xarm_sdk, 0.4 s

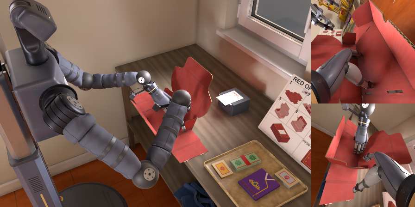R 540 -157 903, 16 -6 -98, 35 94 0, 96, tips 15 -12 123, 24 106 124, 6 107 125, -10 40 65, -21 39 59. L 570 43 777, 34 4 -94, -17 98 -2, 96, tips 17 10 123, 20 -100 126, 4 -106 125, -12 -107 122, -28 -104 102. Base. Camera 25 -1022 1808, 32 71 -63, 89 -45 -5
right.set_servo_cartesian([540.4, -157.2, 902.8, 180.0, 10.1, 159.6])
right.set_gripper_position(850)
right.move_thumb(14.7, -11.9, 123.1)
right.move_index(24.1, 106.0, 124.0)
right.move_middle(6.5, 106.7, 125.0)
right.move_ring(-9.9, 40.0, 65.4)
right.move_little(-21.4, 39.1, 59.4)
left.set_servo_cartesian([569.8, 42.6, 776.6, -178.9, 20.3, -169.6])
left.set_gripper_position(850)
left.move_thumb(16.5, 9.6, 122.5)
left.move_index(20.2, -99.9, 125.5)
left.move_middle(3.8, -105.9, 125.1)
left.move_ring(-12.5, -106.9, 121.5)
left.move_little(-28.3, -104.1, 102.4)
base.move(0.0, 0.0, 0.0)

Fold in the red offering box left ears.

right.set_servo_cartesian([543.8, -129.3, 896.4, 179.9, 11.7, 163.1])
right.move_thumb(14.7, -12.1, 123.5)
right.move_index(24.5, 106.6, 123.8)
right.move_middle(6.5, 106.6, 125.9)
right.move_ring(-10.0, 39.7, 64.9)
right.move_little(-20.9, 38.6, 58.9)
left.set_servo_cartesian([549.1, 61.1, 843.3, -177.2, 15.7, -166.6])
left.move_thumb(15.9, 11.6, 123.2)
left.move_index(21.2, -103.2, 124.7)
left.move_middle(3.9, -106.1, 125.0)
left.move_ring(-12.4, -106.8, 121.7)
left.move_little(-28.0, -103.4, 103.0)
